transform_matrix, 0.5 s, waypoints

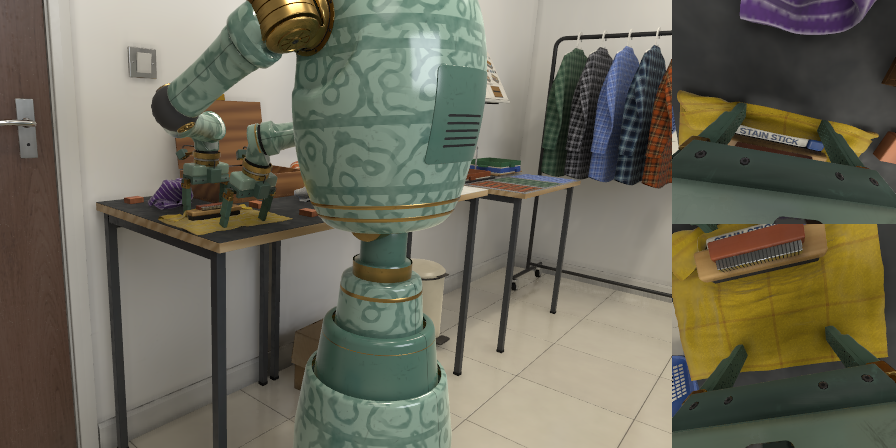R 371 74 816, 33 1 -94, 1 -100 0, 110. L 530 76 815, 7 0 -100, 0 -100 0, 100. Base. Camera -625 868 1094, 64 -73 -22, -75 -67 4
right matrix: 0.942 0.011 0.335 0.371 0.010 -1.000 0.005 0.074 0.335 -0.002 -0.942 0.816; gripper: 0.110
left matrix: 0.998 0.002 0.068 0.530 0.002 -1.000 -0.002 0.076 0.068 0.002 -0.998 0.815; gripper: 0.100
base: 0.000 0.000 0.000

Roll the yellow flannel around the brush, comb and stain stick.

right matrix: 0.943 0.011 0.334 0.363 0.010 -1.000 0.006 0.074 0.334 -0.002 -0.943 0.813
left matrix: 0.998 0.002 0.068 0.539 0.002 -1.000 -0.002 0.076 0.068 0.002 -0.998 0.813
